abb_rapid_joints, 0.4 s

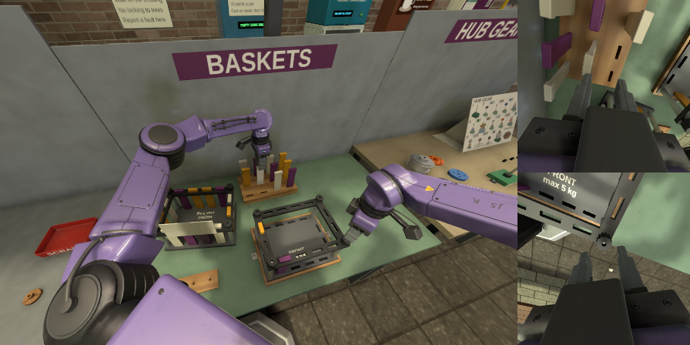R joints 125 31 55 108 92 82 144, 462 -109 1021, 0 -1 -100, 97 -25 0, 38. L joints 106 34 60 62 -40 -93 7, 633 283 994, -1 -1 -100, -69 -72 1, 34. Torso joints 791. Base. Camera 123 36 1509, 63 31 -71, 45 -90 0
T_ROB_R: MoveAbsJ [124.7,31.3,55.0,107.8,91.8,81.6,143.7], vmax, fine, tool0;
T_ROB_R: g_MoveTo 38.0;
T_ROB_L: MoveAbsJ [105.8,33.7,59.7,62.2,-39.7,-93.4,6.7], vmax, fine, tool0;
T_ROB_L: g_MoveTo 33.9;
Set_torso [791.0];
Set_base [0.0,0.0,0.0];

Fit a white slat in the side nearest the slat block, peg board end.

T_ROB_R: MoveAbsJ [124.8,31.3,55.0,107.8,91.8,81.7,143.7], vmax, fine, tool0;
T_ROB_L: MoveAbsJ [101.9,29.0,61.8,50.2,-38.4,-95.9,-2.2], vmax, fine, tool0;
